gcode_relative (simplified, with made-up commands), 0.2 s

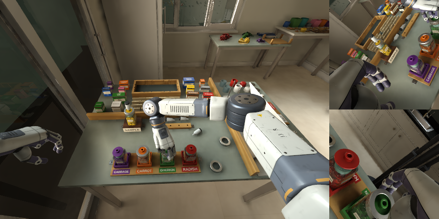R 424 -25 126, -2 1 -100, -92 -39 1, 50, tips 15 14 125, 25 80 125, 6 79 125, -10 40 61, -21 40 55. L 331 350 302, 0 0 -100, -87 50 0, 26, tips 15 -26 124, 23 -67 125, 6 -67 125, -10 -40 66, -21 -39 60. Base. Camera 131 -2 698, 70 -3 -72, -4 -100 0

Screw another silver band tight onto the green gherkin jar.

T1 G91 G1 X-0.4 Y1.2 Z-0.5 A-0.1 B-0.1 C-21.0 S35.3
T1 M100 (thumb) -1.4 -6.5 3.8
T1 M100 (index) 0.0 4.3 2.2
T1 M100 (middle) 0.3 4.0 2.5
T1 M100 (ring) 0.1 0.0 -1.2
T1 M100 (little) -0.7 -0.5 -1.3
T2 G91 G1 X0.0 Y0.0 Z0.0 A0.0 B0.0 C0.0 S25.9
